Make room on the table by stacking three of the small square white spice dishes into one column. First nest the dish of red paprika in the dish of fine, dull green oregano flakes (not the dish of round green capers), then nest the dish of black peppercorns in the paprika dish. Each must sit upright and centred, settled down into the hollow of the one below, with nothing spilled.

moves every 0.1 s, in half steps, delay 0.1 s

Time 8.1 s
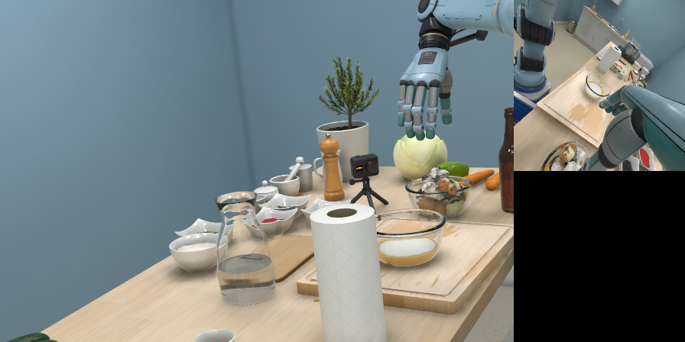C513 R585582668500600501450500414114t518487647i525624648m505625649r485625645l467623622e626537593

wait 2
Ri501500500r500488501l500497501
Ri502500500m502500500r500451492l502474508
Ri503500500r502430465l507437495
Rm502500500r503439437l509428462
Rr503471444l505453445
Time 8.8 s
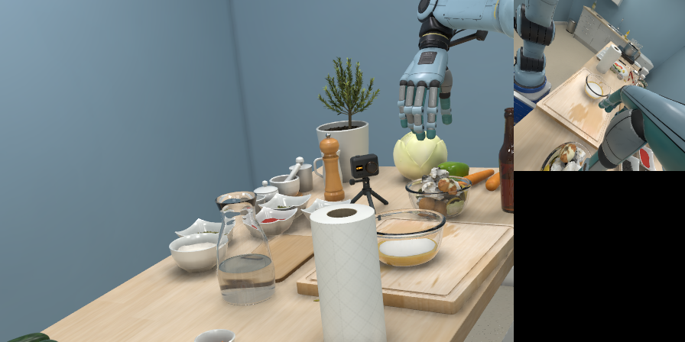C513 R585582668500600501450500414114t518487647i527624649m506625649r486563625l471576627e626537593

Rm501500500l502486454
hold
Ri500499500r500500497l501500495
R494500500500510500500t500503501i500494501m500496500l501500498
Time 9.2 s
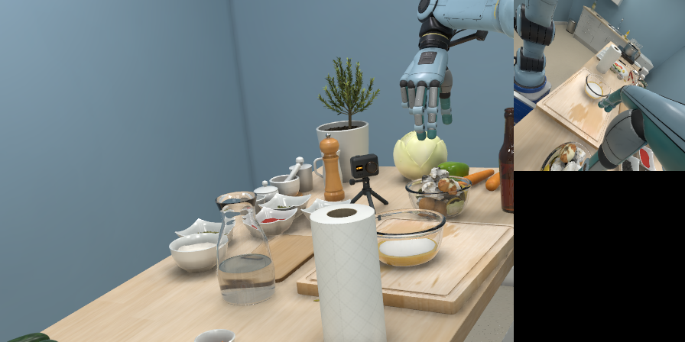C513 R585582668500600501450500414114t518487647i528624648m507625649r488548580l474546572e626537593

R484502504500526500500t500505501m500495500
R467504507500540500500t500504501m500495500
R447506512500546500500m500499500
R423506515500548500500t500506501i500497500m500497500r500500499l500500499
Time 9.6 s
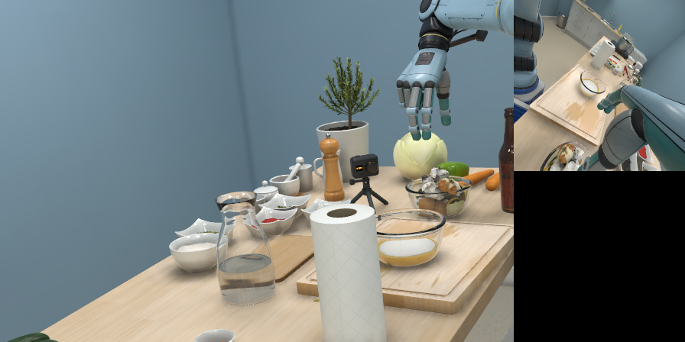C513 R582583669500600500440500420110t518492648i528618649m507620649r488548579l475546571e626536592

R403508518500548500500t500502500i500500499m500499500r501500500
R390510521502548501500t500505501i500499500m500497500r500500499
R386510521501548502500t500498499i500502500m500499500r500500501
R383510523501548502500m501500500
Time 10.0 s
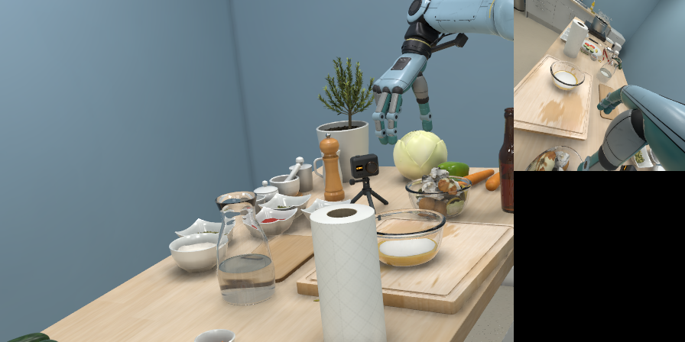C513 R568584672501600500420501440105t518495649i528617649m507618649r489548578l474546570e624537592

R381510522501548502500m500501500l500500501
R381512522501548502500
R381514522503548503500
R383516523503548503500
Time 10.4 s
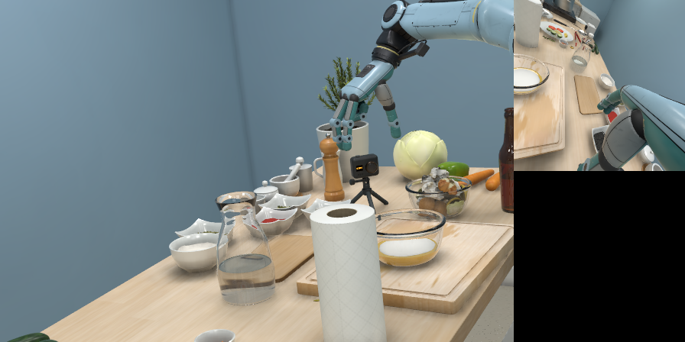C513 R548586676501600499406501466107t518493648i528618649m508618649r488548579l474546571e619538593

R383520523503548503500l501500500
R383526523503548503500
R385534523501548502500
R388540522501548502500
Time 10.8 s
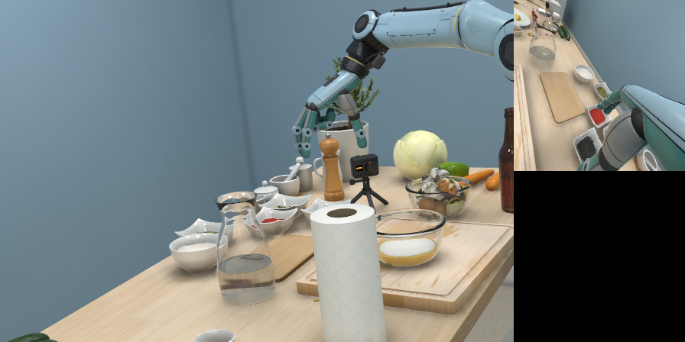C513 R525590680501600499400501497107t518493648i528618649m507618649r488548579l475546571e611540594

R390544521502548501500
R392548521504548501500
R395554520504548501500
R406554517503548503500
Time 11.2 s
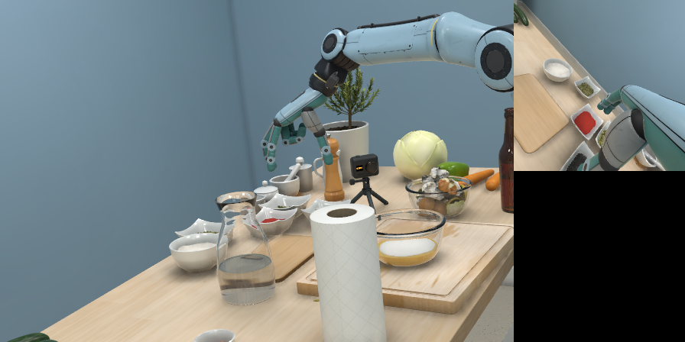C513 R506598684501600499403502525107t518493648i528618649m507618649r488548579l475546571e602543596

R419554514504546501500
R441548510504536501500
R465540507
R482528503
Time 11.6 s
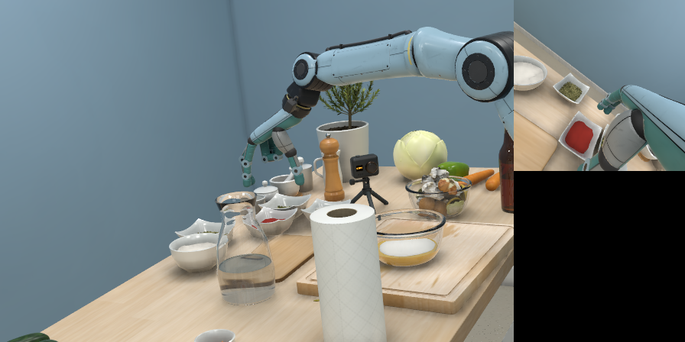C513 R493607686501600499413501548107t518493648i528618649m507618649r488548579l475546571e595546597

R494514500501502502500
hold
hold
R500500500t500501500
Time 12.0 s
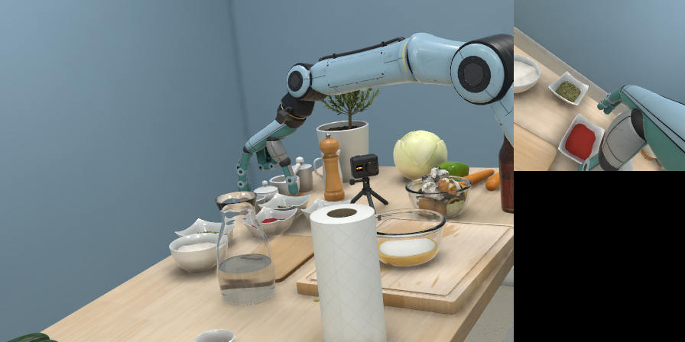C513 R492610687500600500413500550107t518493648i528618649m507618649r488548579l475546571e595546597

R500508500i500499500m500499500
R498518499
R498538499
R498556499
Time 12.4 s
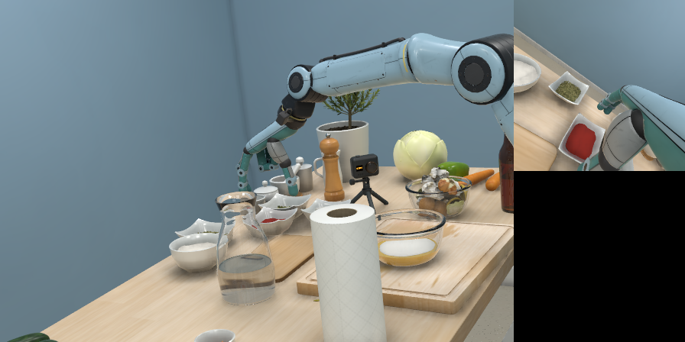C513 R492611687500600500413500550105t518494648i528617649m507618649r488548579l475546571e595546597

R498568499
R498570499
R500556500
R502542501
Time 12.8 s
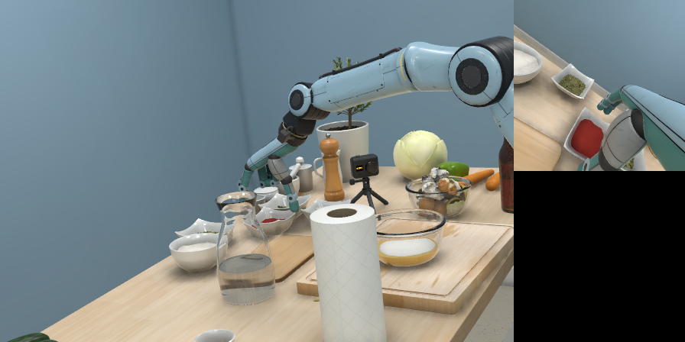C513 R492623687500600500413500550105t518494648i528617649m507617649r488548579l475546571e594548598

R500520500
hold
hold
hold
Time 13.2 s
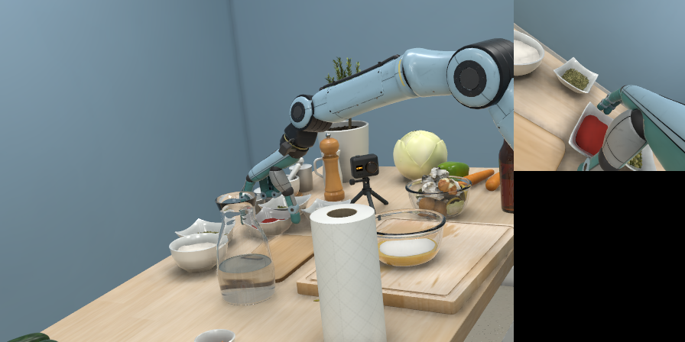C513 R492627687500600500413500550105t518494648i528617649m507617649r488548579l475546571e594548598

Rt500503500i500499500m500498500
Rt500507500i500495500m500495500
Rt500510500i500492500m500492500
Rt500506500i500490500m500490500
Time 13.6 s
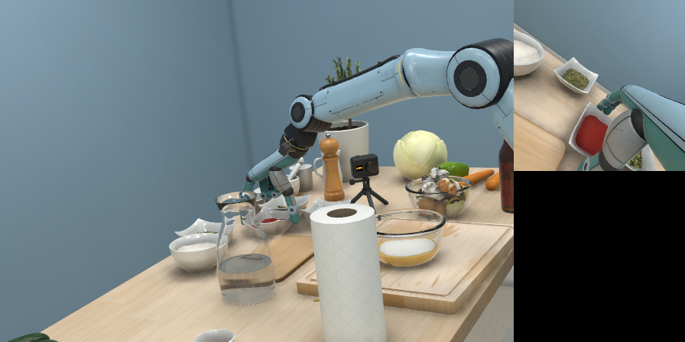C513 R492627687500600500413500550097t518499648i528614649m507614649r488548579l475546571e594548598

Rt499506500i500491500m500495500
Rt499502500i500501500m501500500
Rt500510501i500500501m500499500r500500499l500500499
Rt501516501i500497501m500495500r500500496l500500497
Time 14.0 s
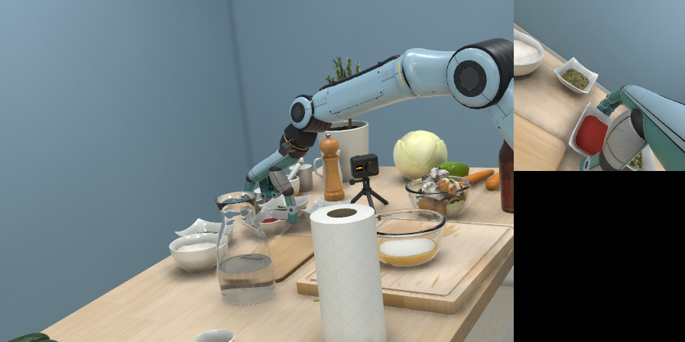C513 R492627687500600500413500550089t518502648i528609649m508609649r488548579l475546571e594548598

Rt502519500i499491500m499492499l501500497
R500492500m500491499r500500496l501501497
R500480500t501516500r500500496l501501497
R500460500m500492500
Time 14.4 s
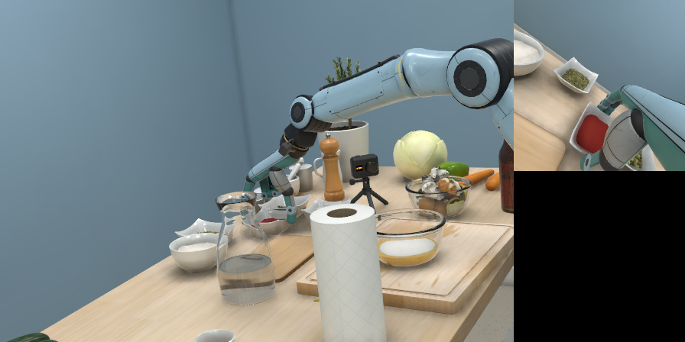C513 R492626687500600500413500550086t519505648i528609649m508609649r488548575l475547568e594548598

R498442499i500492501r500500497l500500497
R485424496r500501497l500500497
R465418492
R436438484501498498500r500501497l500501497
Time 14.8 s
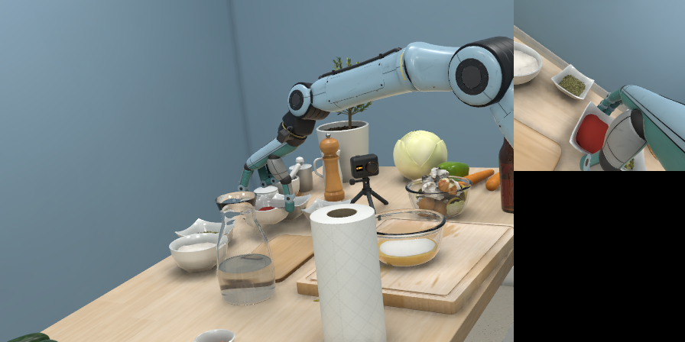C513 R490616686500600500413500550086t519505648i528609649m508609649r489548571l475548564e593547597

R411462477
R394486472500498500500r499501498
R390496471500498500500r499501498l500501499
R390500471
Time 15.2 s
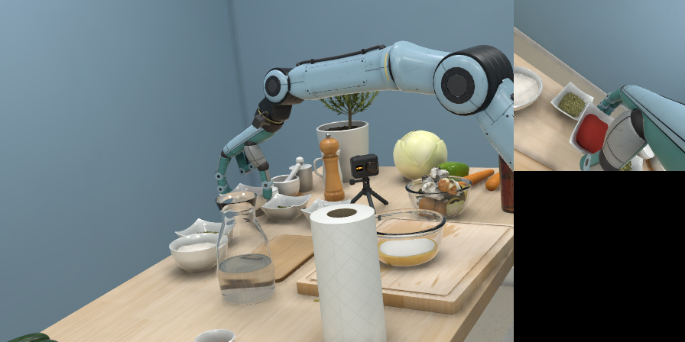C513 R475610682500600500413500549086t519505648i528609649m508609649r488549568l474548562e583553599

R396504472499498502500r500502499l500501499
R413514477499498502500
R433524481
R460532488
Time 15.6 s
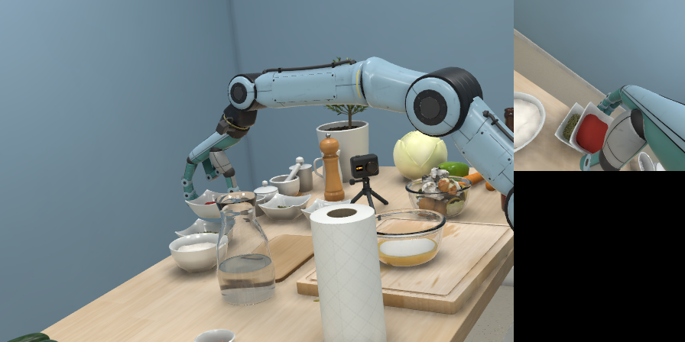C513 R459611678501600500412500548086t519505648i528609649m508609649r488550567l474550561e574559601

R479528494
R494516500
hold
hold
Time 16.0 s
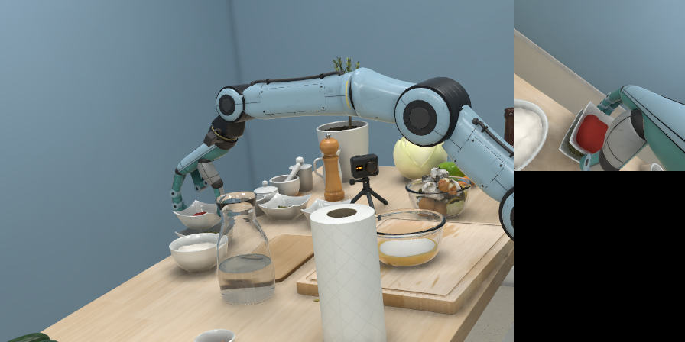C513 R454615677500600500412500548086t519505648i528609649m508609649r488551567l474550561e570563602

hold
R502500501
R502504499
R502508499
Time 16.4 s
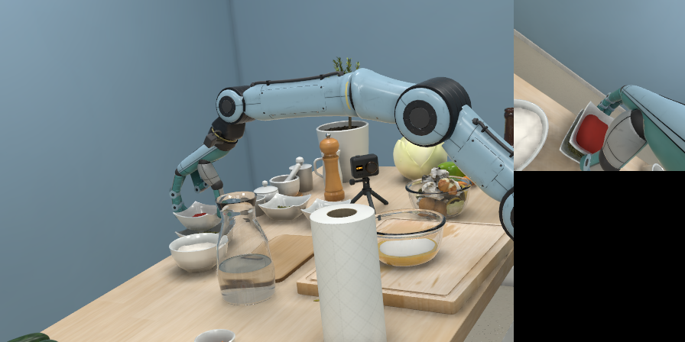C513 R454616677500600500412500548086t519505648i528609649m508609649r488551567l474550561e570563602

R502510499
R502510501
R502510501
R500510500
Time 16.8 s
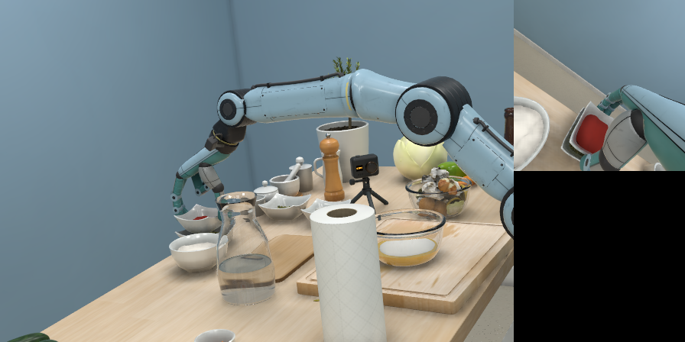C513 R454618677500600500412500548086t519505648i528609649m508609649r488551567l474550561e570562602

R501512498
R501512498
R500512500
R500512500
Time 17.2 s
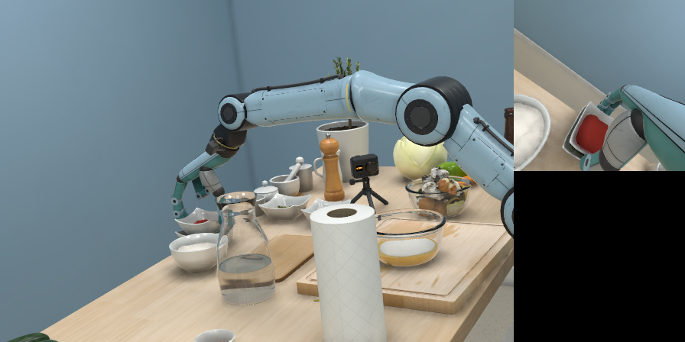C513 R454620676500600500412500548086t519505648i528609649m508609649r488551567l474550561e570562601

R500512500
R502512501
hold
hold
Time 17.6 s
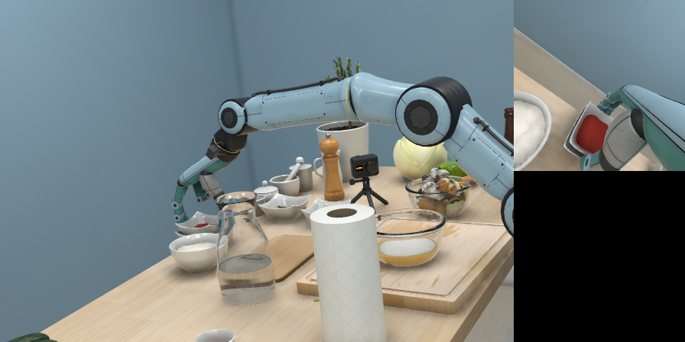C513 R454622677500600500412500548086t519505648i528609649m508609649r488551567l474550561e570562601

hold
hold
hold
hold
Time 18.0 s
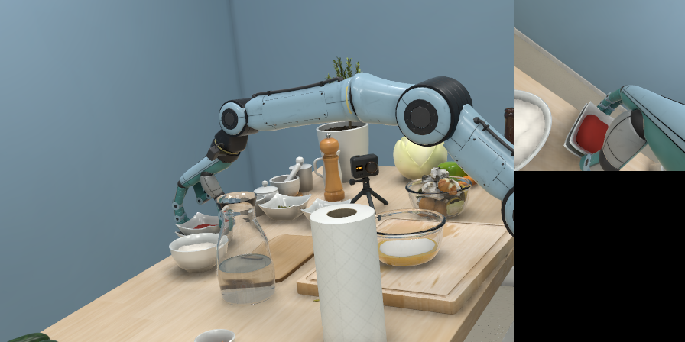C513 R454622677500600500412500548086t519505648i528609649m508609649r488551567l474550561e571562601

hold
hold
Rt500510500i500495500m500495500
Rt500502500i500499500m500499500
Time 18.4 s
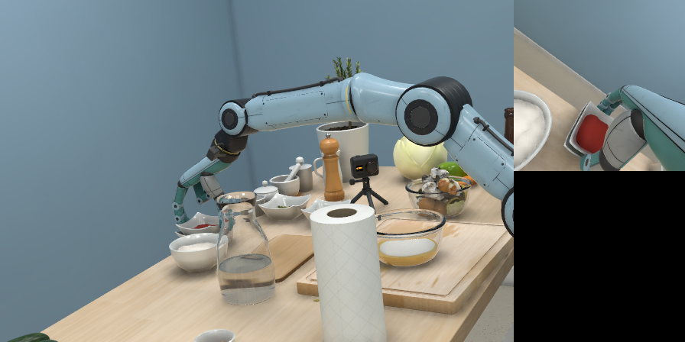C513 R454622677500600500412500548086t519505648i528609649m508609649r488551567l474550561e571562601

Rt500499500i500501500m500501500
hold
R500500500t500499500i500501500m500501500
Ri500501500m500501500
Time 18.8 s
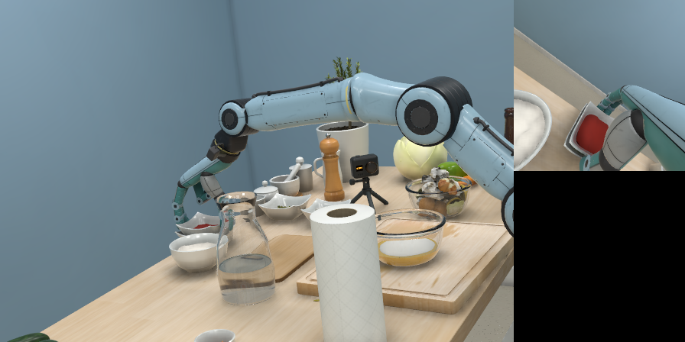C513 R454623677500600500412500548090t518503648i528611649m508610649r488551567l474550561e571562601

Rt500496500i500504500m500504500
Rt500492500i500506500m500506500r500498505l500499502
Rt500493500r500499504l501498506
Ri500502500r500497505l500498504
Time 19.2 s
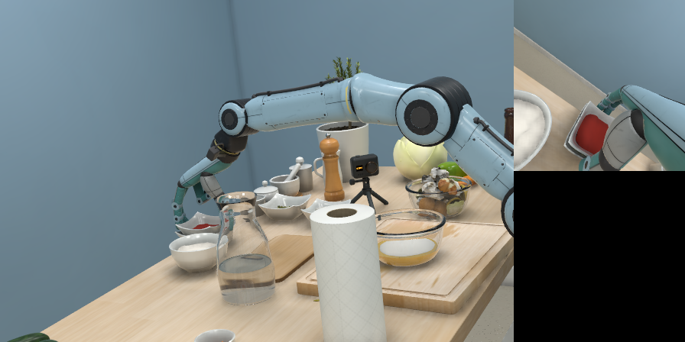C513 R454623677500600500412500548098t518499648i528615649m508614649r488550568l474549561e570562602

Ri500499500r500499506l501498507
Rr500499506
R500496500r500500505l501499505
R500484500
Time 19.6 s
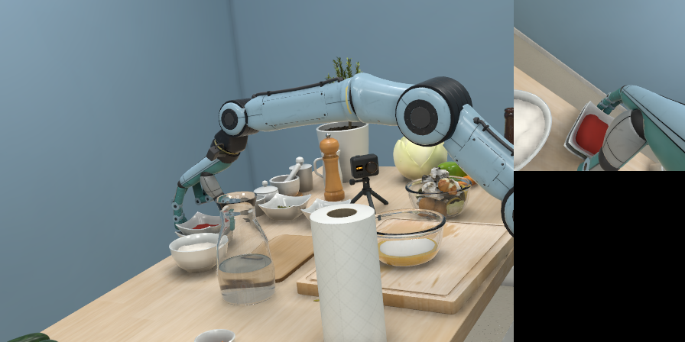C513 R454623677500600500412500548103t518495648i528616649m508616649r488548576l474546569e570562602

R502464499
R506436500r500500501
R524422505
R559430513
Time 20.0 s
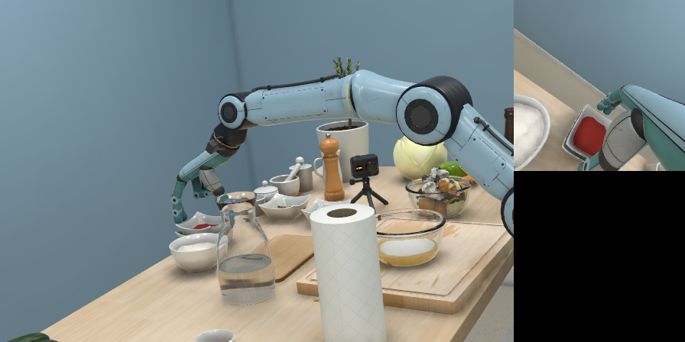C513 R455618677500600500412500548103t518495648i528616649m508616649r488548578l475546571e571562601

R596450521
R621474526
R630490527
R634498528
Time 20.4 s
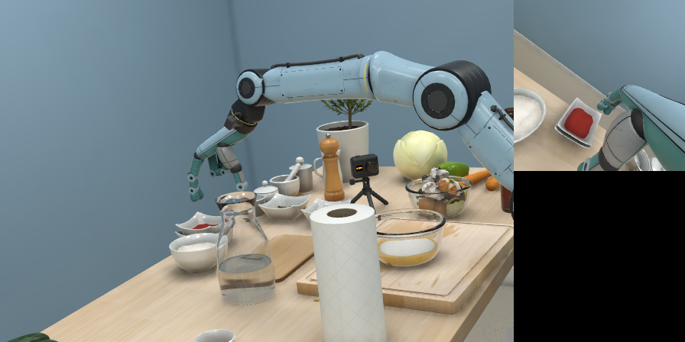C513 R468608680500600500412500548103t518495648i528616649m508616649r488548579l475546571e580555599

R634502528
R635500530
R634502528
R634500528
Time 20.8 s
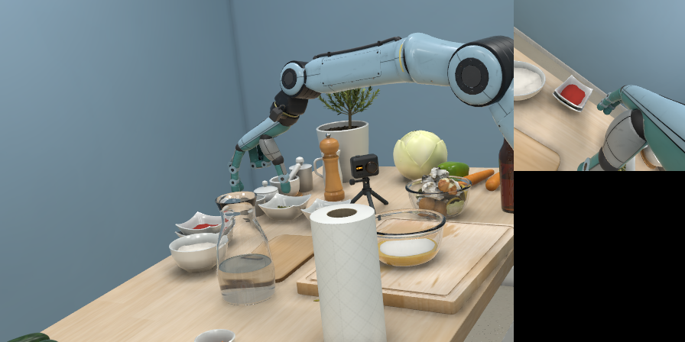C513 R494608685499600500412500548103t518495648i528616649m508616649r488548579l475546571e599544595

R630500527
R620502526501498498500
R600504522
R570510516
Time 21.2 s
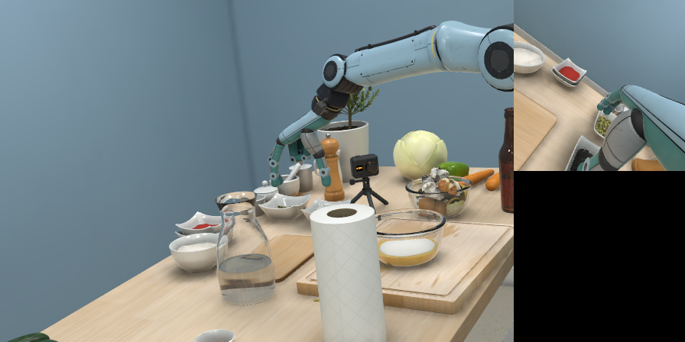C513 R513608689499600500412499548103t518495648i528616649m508616649r488548579l475546571e607541592

R545512509
hold
hold
R502500501
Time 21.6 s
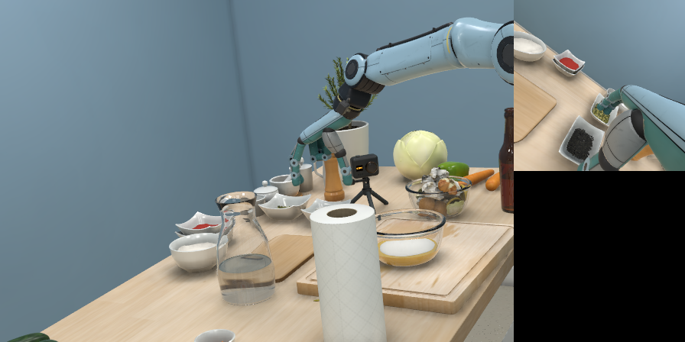C513 R523610691500600500412500547103t518495648i528616649m508616649r488548579l475546571e612540591

hold
hold
R500508500t500502500i500499500m500499500
R502520501t500506501i500497501m500497500r500500499l500501499
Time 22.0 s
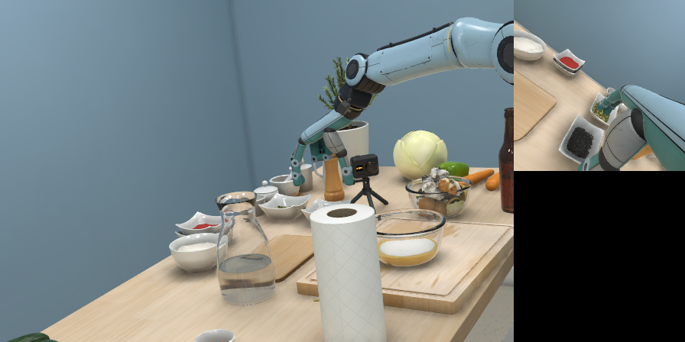C513 R523610692500600500412500547103t518495648i528616649m508616649r488548579l475546571e612540591

R502540501t499501500i500499500m500499500r499500500l500501500
R504556501r500500501
R502568501r500500501l500500501
R502570499t500499500
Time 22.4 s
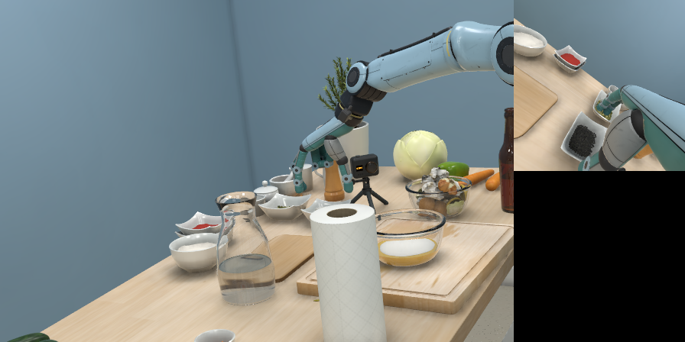C513 R524615692500600500412500547099t518497648i528614649m508615649r488548578l474547571e611540592

R501556498
R500538500
R500522500
hold
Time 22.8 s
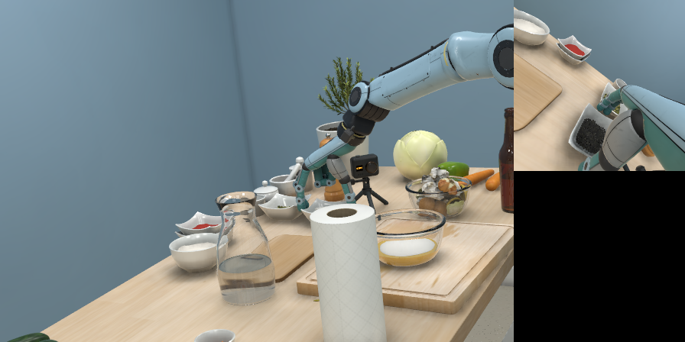C513 R524626692500600500412500547101t518496648i528615649m508615649r488548579l474547571e610541593

hold
hold
Rt500501500i500498500m500498500
Rt500505500i500494500m500495500
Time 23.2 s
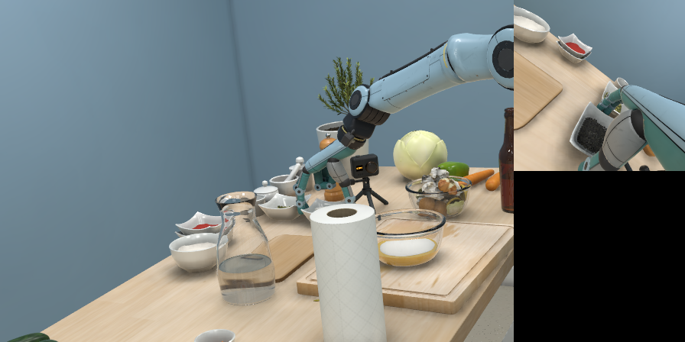C513 R524627692500600500412500547101t518496648i528615649m508615649r488548579l474547571e610542593

Rt500508500i500491500m500491500
Rt500510500i500495500m500490500
Rt500504500i499500500m500495500
Rt501500500i500499500m499500500
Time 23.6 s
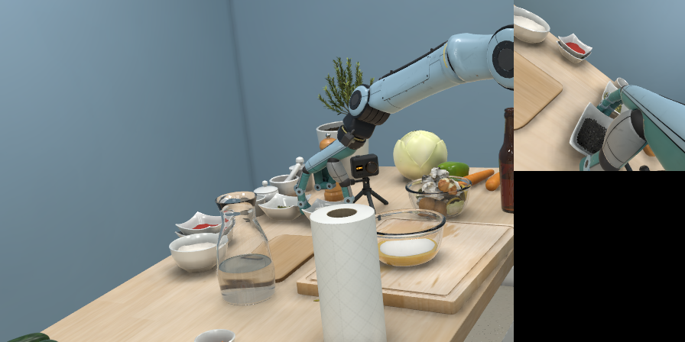C513 R524627692500600500412500547087t518503648i528608649m508607649r488548579l474547571e610542593

Rt500506501i500495501m500497500r500500498l501500499
Rt500513500i500492500m500494499r500500496l501500497
Rt500517500i499491500m500492499
R500490500r500500496l501500497
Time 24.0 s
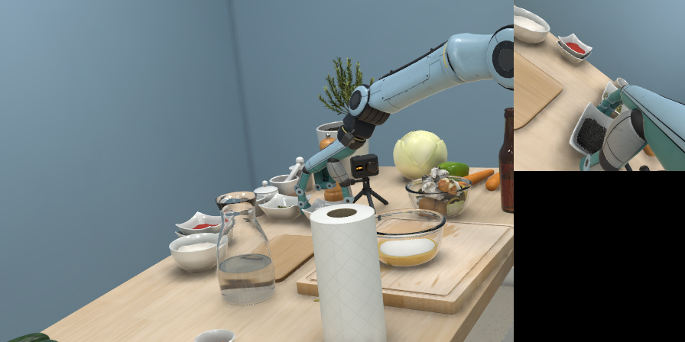C513 R524627692500600500412500547085t518504648i528606649m508606649r488548576l475547569e610542593

R500476500t501517500i499491500m500491499r500500497l501501497
R500454500r500500497
R500436500r500500497l500500497
R492414498m500492500r500501497l500500497
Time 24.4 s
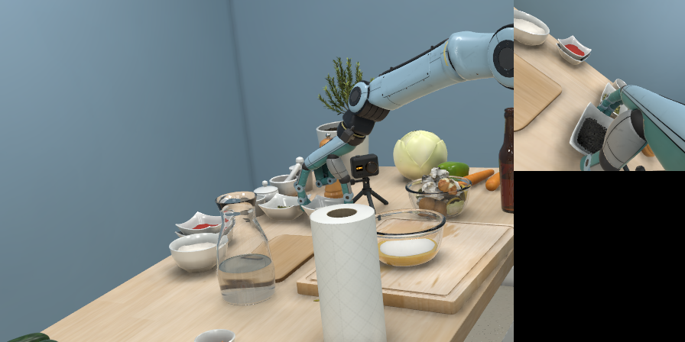C513 R524622692500600500412500547084t518504648i528606649m507606649r488548573l475548566e611541592

R476406495
R445420488t500517500r500501497l500501497
R416448482
R392476477r500501497
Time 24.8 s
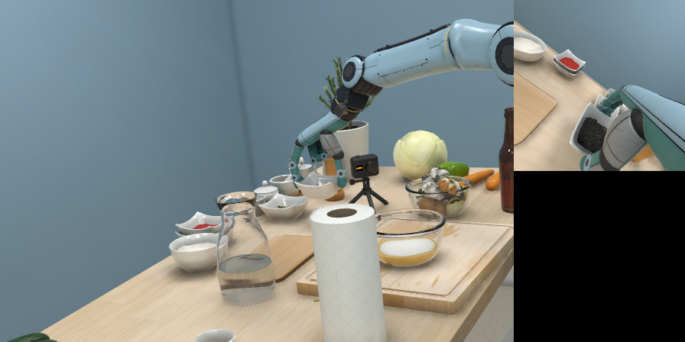C513 R520609691500600500412500547084t518504648i528606649m507606649r489549570l475548563e610540591

R384490477l500501499
R380498474
R380498474r499502499l500501499
R380498474499498502500
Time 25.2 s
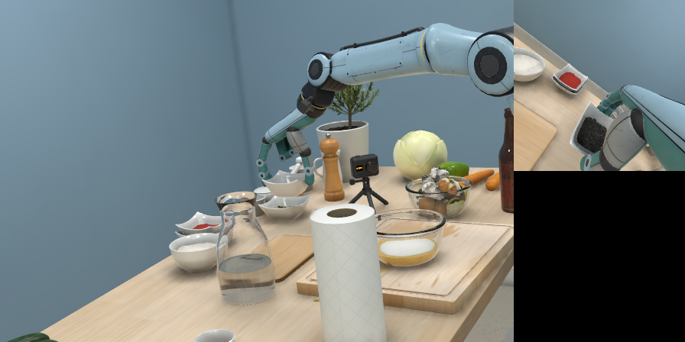C513 R501606687501600500412501547084t518504648i528606649m508606649r489549567l474549561e601544594

R380500474
R379500474
R380500474
R382500475
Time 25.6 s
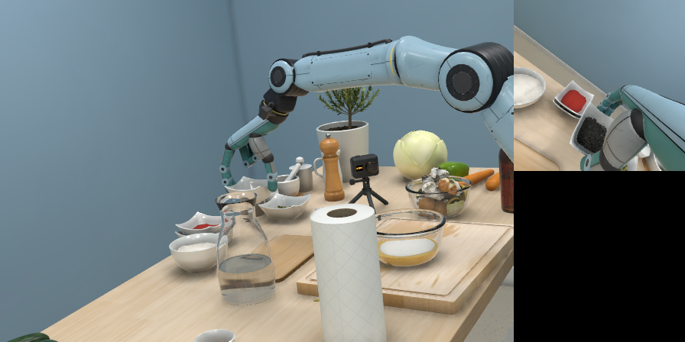C513 R477606682501600500412501547084t518504648i528606649m508606649r488551567l474550560e585552599

R386504476
R402514480
R423524484
R453532491
